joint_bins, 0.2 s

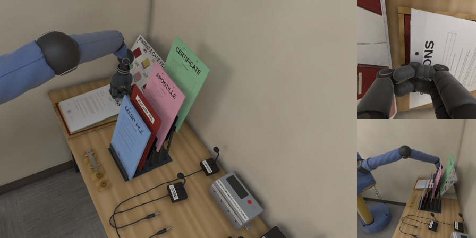R joints -53 126 16 68 -59 41 -21, 738 -802 38, -6 11 -99, -51 85 13, 0, tips 0 2 163, 15 -25 117, -15 -25 118. Torso joints 575. Base. Camera -248 -946 1014, 67 -13 -73, -1 -98 18

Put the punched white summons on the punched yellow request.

128 128 128 127 128 128 128 0 128 128 128 128 127 127 128 127 127 128 128 128 128
